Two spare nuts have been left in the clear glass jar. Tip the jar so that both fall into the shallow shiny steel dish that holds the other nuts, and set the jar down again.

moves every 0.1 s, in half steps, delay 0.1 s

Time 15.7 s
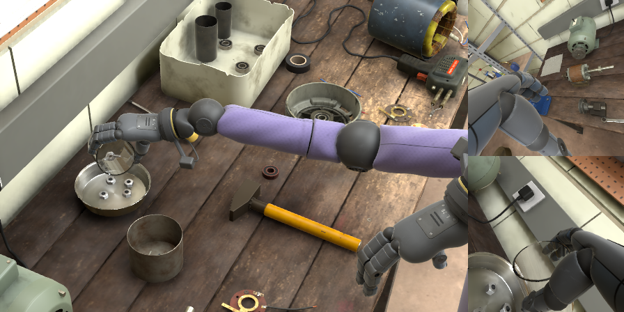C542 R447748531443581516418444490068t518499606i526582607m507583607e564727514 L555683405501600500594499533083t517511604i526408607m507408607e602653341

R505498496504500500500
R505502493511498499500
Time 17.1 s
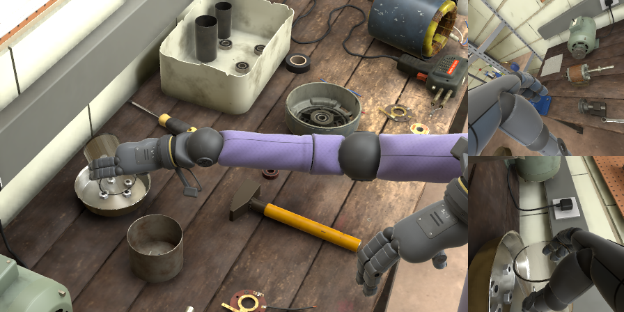C542 R447756527442565549419462455068t517499606i526582607m507582607e565732512 L555683405501600500594499533083t517511604i526408607m507408607e602653341

R505498496506500504500
R506500495506500504500
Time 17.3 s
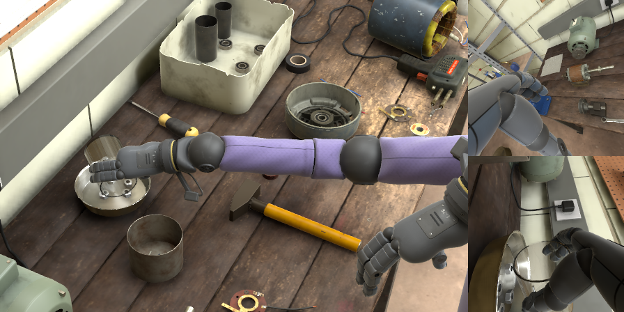C542 R447757526441562551420462454068t517499606i526582607m507582607e566734512 L555683405501600500594499533083t517511604i526408607m507408607e602653341

R506496495508500503500t497529499
R506498495508500503500
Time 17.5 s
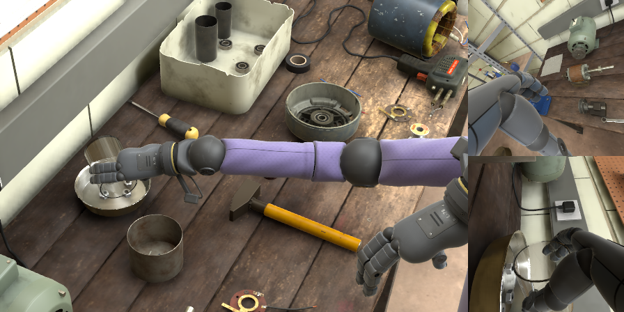C542 R447757526440561552420462453068t518499606i526582607m507582607e566735511 L555683405501600500594499533083t517511604i526408607m507408607e602653341

R505498496506500504500
R505498496506500504500
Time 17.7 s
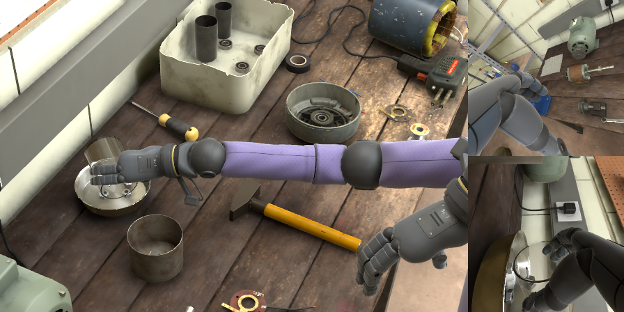C542 R448758526440559554420463452068t517499606i526582607m507582607e566736511 L555683405501600500594499533083t517511604i526408607m507408607e602653341

R505496497506500504500
R506496495506500504500
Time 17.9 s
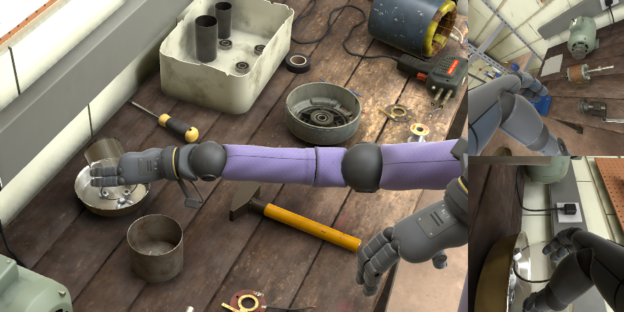C542 R448758525439557556421463451068t516499606i526582607m507582607e567737510 L555683405501600500594499533083t517511604i526408607m507408607e602653341

R506496495506500504500
R505496496506500504500
